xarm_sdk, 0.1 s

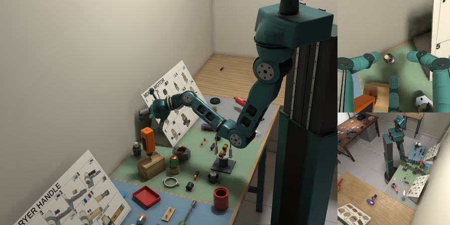R 387 -456 186, 38 -55 -74, -86 10 -51, 58, tips 0 -37 152, 32 18 152, -32 19 152. Base. Camera 878 966 1134, -33 -79 -52, -90 43 -8
arm.set_servo_cartesian([386.8, -456.2, 186.0, -145.7, -25.8, -113.0])
arm.set_gripper_position(331)
arm.move_thumb(0.0, -37.1, 152.1)
arm.move_index(32.0, 18.5, 152.3)
arm.move_middle(-32.1, 18.5, 152.0)
base.move(0.0, 0.0, 0.0)

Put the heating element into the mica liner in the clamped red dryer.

arm.set_servo_cartesian([413.9, -467.0, 182.6, -144.4, -20.3, -115.0])
arm.set_gripper_position(218)
arm.move_thumb(0.0, -26.1, 152.2)
arm.move_index(22.0, 12.5, 152.3)
arm.move_middle(-23.1, 13.6, 152.0)
